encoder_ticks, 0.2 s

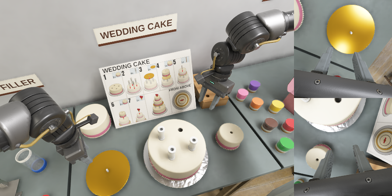R joints 120 43 -111 122 -67 22 73, 448 -238 189, -2 19 -98, 99 13 0, 42. L joints 121 30 -124 107 -62 22 70, 519 236 164, -1 -6 -100, -100 7 0, 43. Torso joints 724. Base. Camera 189 139 704, 60 -29 -75, -51 -86 -8
3419,2540,781,3437,1281,2300,2878,42,3430,2391,634,3261,1339,2302,2848,43,724,0,0,2048

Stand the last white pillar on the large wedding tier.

3411,2595,746,3350,1268,2304,2783,42,3360,2394,633,3298,1381,2218,2884,32,724,0,0,2048
